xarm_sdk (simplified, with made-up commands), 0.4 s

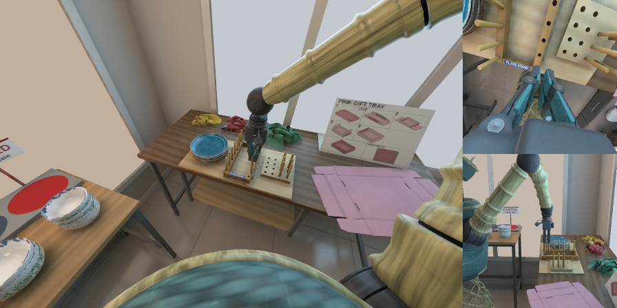R 575 -197 169, 0 -1 -100, -52 -85 1, 9. Base. Head -11 43. Camera 131 -16 611, 72 -14 -68, -19 -98 0
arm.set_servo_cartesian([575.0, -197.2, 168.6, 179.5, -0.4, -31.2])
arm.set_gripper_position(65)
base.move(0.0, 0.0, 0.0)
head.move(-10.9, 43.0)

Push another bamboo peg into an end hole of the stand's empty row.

arm.set_servo_cartesian([575.6, -187.8, 164.6, 179.9, -0.3, -31.3])
arm.set_gripper_position(0)
base.move(0.1, 0.0, 0.0)
